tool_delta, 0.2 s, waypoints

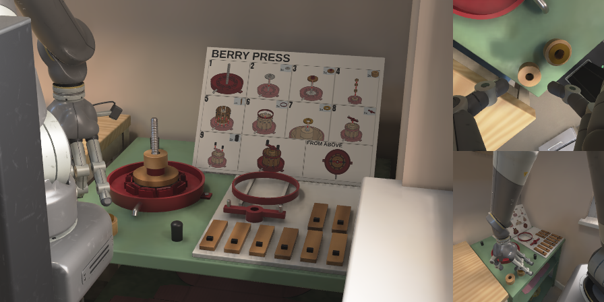R -295 596 1363, -1 100 -3, 41 -2 -91, 60, tips 0 -43 167, 30 122 159, 0 41 169, -30 122 159. Base. Camera 683, 0 36 93, 100 -1 0

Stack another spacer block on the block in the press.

R488504536501501524499t500500500i500504496m500501501r500504496 B500500500
